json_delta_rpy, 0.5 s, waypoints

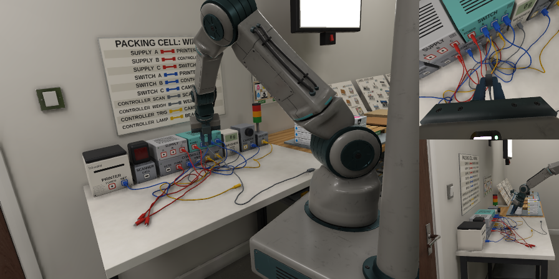R 599 -61 159, 38 -28 -88, -60 -80 0, 15. Base. Camera -139 569 415, 73 -64 -25, -68 -73 -10

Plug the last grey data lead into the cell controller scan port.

{"arm": {"position": {"x": 113.1, "y": 95.5, "z": -98.5}, "rotation": {"roll": 0.5, "pitch": 0.0, "yaw": 23.9}, "grip": 0.00}}
